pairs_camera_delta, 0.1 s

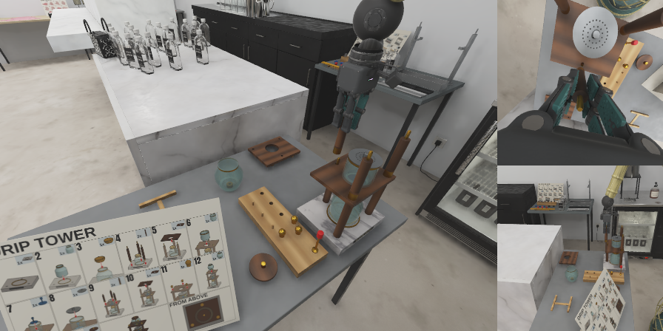R 254 -115 599, 1 76 65, -84 36 -41, 18. Camera 1382, 0 -77 -64

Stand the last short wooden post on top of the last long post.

position x=+2 y=+3 z=-2 grip=-18
